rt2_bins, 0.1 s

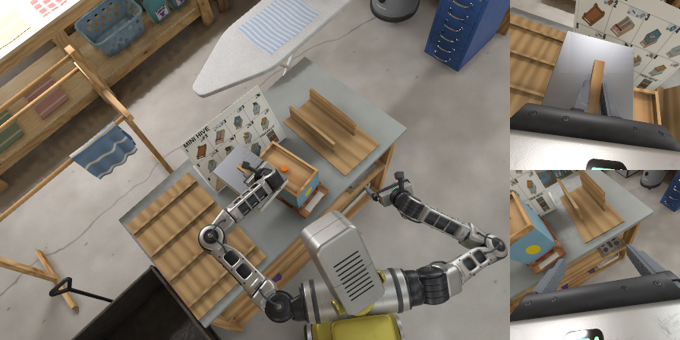R 458 -200 1016, 74 20 -65, 26 -97 0, 110. L 577 289 1049, 54 48 -70, 66 -75 0, 20. Base. Camera -118 105 2486, 44 10 -89, -11 -98 -16

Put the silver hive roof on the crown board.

0 128 128 128 128 128 128 0 132 110 129 128 128 129 255 128 128 128
